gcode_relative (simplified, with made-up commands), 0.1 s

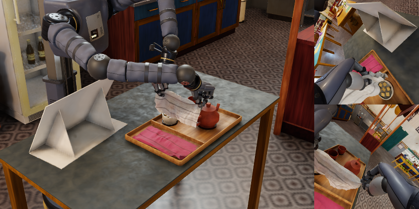R 684 -143 985, 5 16 -99, 28 94 17, 0, tips 16 41 123, 26 50 126, 6 53 123, -10 43 56, -22 42 51. L 487 -83 967, 15 13 -98, 28 95 17, 0, tips 16 -39 125, 25 -50 126, 8 -48 127, -11 -43 56, -22 -42 51. Base. Camera 1073 -1495 1710, -35 81 -46, 92 40 0

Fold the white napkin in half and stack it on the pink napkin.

T1 G91 G1 X-0.2 Y-5.2 Z-12.6 A-0.9 B0.2 C0.0 S0.0
T2 G91 G1 X-1.3 Y-4.5 Z-11.8 A-0.8 B0.1 C-0.1 S0.0
